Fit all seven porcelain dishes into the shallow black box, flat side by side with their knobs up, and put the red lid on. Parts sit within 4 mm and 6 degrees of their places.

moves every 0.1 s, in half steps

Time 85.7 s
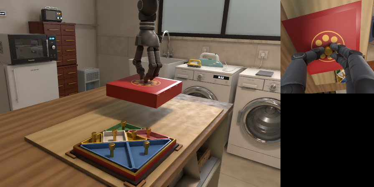C516 R505541461501600500566500425015t500481676i515518678m485519678e608431490

R483496393e453502472
R481496396e451496466
R481496396e454474451
R481494394e453472447
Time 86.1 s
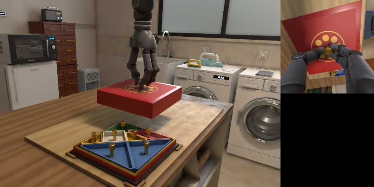C516 R500541435501600500565500424015t500481676i515518678m485519678e597427481

R483494393498502498500e451490454
R483496397e450504460
R481496398e450504458
R481496396e449504454
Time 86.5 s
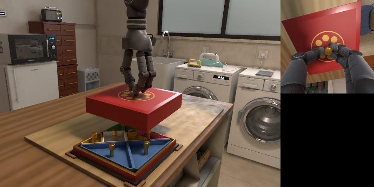C516 R496541412501600499565499424015t500481676i515518678m485519678e586425470

R481498396e448506452
R484508399e448512452
R485516403e449518454
R488530425498502500500e456526467
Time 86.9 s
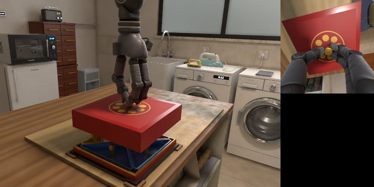C516 R492545391502600499565499424015t500481676i515518678m485519678e574427458

R491538451
R497538476
R501528494
R504514499
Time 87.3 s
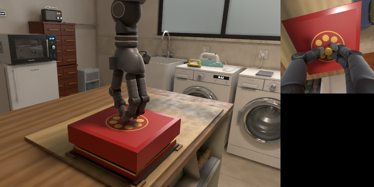C516 R491553387502600499564498423015t500481676i515518678m485519678e569432456

hold
hold
hold
R500498498498502500500
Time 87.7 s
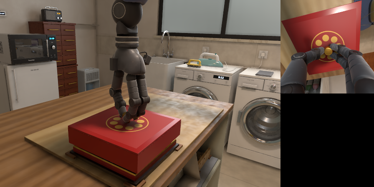C516 R491553387501600498564498423015t500481676i515518678m485519678e569433456

R500502498
R500506498
R500508498498500500500
R502510498
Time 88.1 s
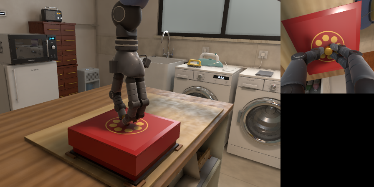C516 R490555387501600497563497423015t500481676i515518678m485519678e569434457

R502512498
R501514496
R501514496
R502510498
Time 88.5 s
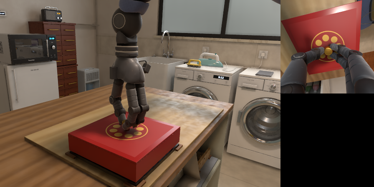C516 R491559387501600497563497423015t500481676i515518678m485519678e568437458

R502506498
R502504498
R502506498t500510497i500493498m500492498
R502504498t500503499i500498499m500497499
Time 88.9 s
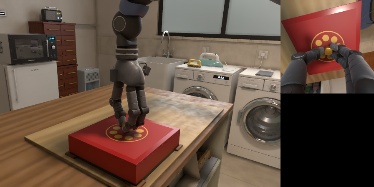C516 R491561387501600497563497423015t500481676i515518678m485519678e567438458

Rt500499500i500501500m500501500
Rt500498500i500502500m500502500
Rt500497500i500503500m500504500
Rt500496500i500504500m500504500
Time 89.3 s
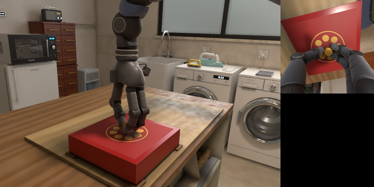C516 R491561387501600497563497423022t500478676i515521678m485522678e567439458

Rt500493500i500507500m500507500
Rm500505500
Rt500497500m500503500
Rt500499500
hold
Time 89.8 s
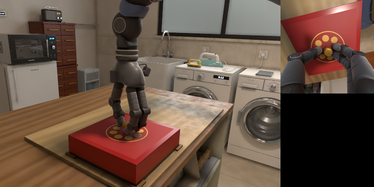C516 R491561387501600497563497423033t500472677i515527678m485527678e567439458

hold
R500484498e503488495
R500466498502500500500t500495500i500504500m500504500
R502446498t500487500i500513500m500513500
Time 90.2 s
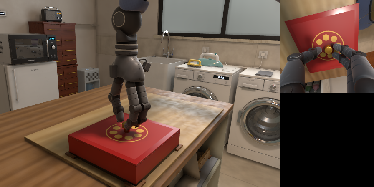C516 R491557387501600497563497423037t500469677i515529678m485529678e568435457

R504432499502500502500t500479500i500520500m500520500
R510418510t500481500i500519500m500519500
R520410524i500513500m500513500
R530422545502500500500e552454523
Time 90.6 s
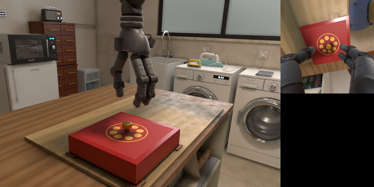C516 R494539391500600498563499423077t500449677i515549678m485549678e575426459

R542438560e561460534
R550460569
R551478573502500500500
R547490565
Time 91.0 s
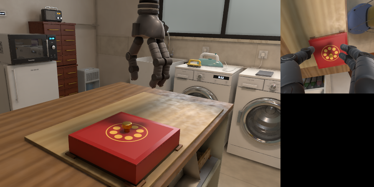C516 R505531407499600499563500423079t500448677i515550678m485550678e590420469

R538496553
R529498537e529498522
R519498522
R510496510502500500500
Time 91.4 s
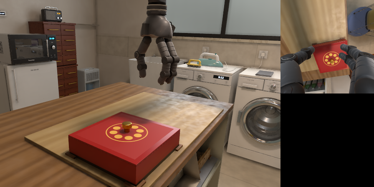C516 R510531415500600499564500423079t500448677i515550678m485550678e599419476

hold
hold
hold
hold
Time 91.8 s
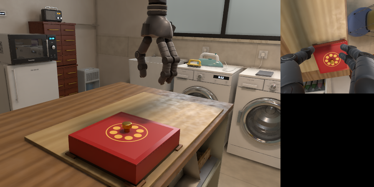C516 R510531416500600500563500423079t500448677i515550678m485550678e599419476

hold
hold
hold
hold
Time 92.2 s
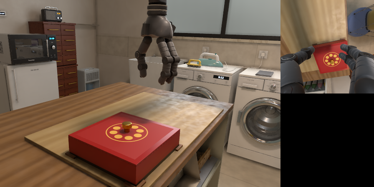C516 R511531416500600500563500423079t500448677i515550678m485550678e599419476

hold
hold
hold
hold
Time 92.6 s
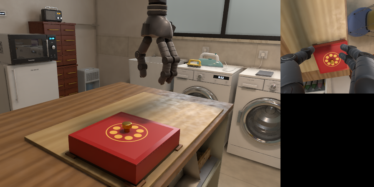C516 R510531416500600500563500423079t500448677i515550678m485550678e599419476

done
